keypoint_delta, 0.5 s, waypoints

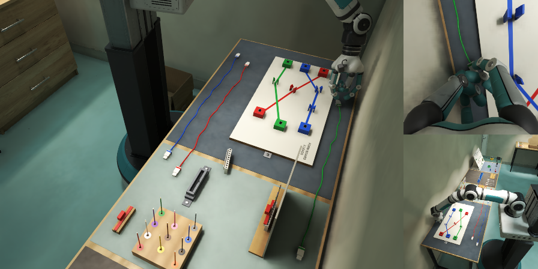R 508 754 897, -4 93 -37, 1 37 93, 22, tips 0 29 99, 17 -6 147, 6 -13 116, -5 -14 115, -17 -5 146. Base. Camera 1582, -1 73 68, 100 1 0

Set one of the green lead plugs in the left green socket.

R500517500501498496501502505t500500502i500500500m484498484r516498482l500500500 B500500500
